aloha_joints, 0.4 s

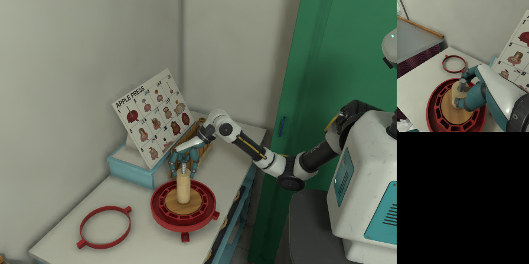R joints 16 21 115 43 -87 22, 501 -222 1040, -4 47 -88, 100 8 -1, 39, tips 14 18 124, 24 73 125, 6 72 125, -10 40 62, -20 37 57. Torso joints 453. Base. Camera 282 537 1727, 18 -82 -55, -97 -24 3
[0.279, 0.360, 2.007, 0.753, -1.517, 0.381, 0.41, 0.014, 0.018, 0.124, 0.024, 0.073, 0.125, 0.006, 0.072, 0.125, -0.010, 0.040, 0.062, -0.020, 0.037, 0.057, 0.453, 0.000, 0.000, 0.000]

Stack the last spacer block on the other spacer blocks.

[0.275, 0.358, 2.003, 0.751, -1.511, 0.380, 0.53, 0.014, 0.010, 0.124, 0.024, 0.081, 0.125, 0.007, 0.081, 0.125, -0.010, 0.040, 0.062, -0.019, 0.037, 0.057, 0.452, 0.000, 0.000, 0.000]
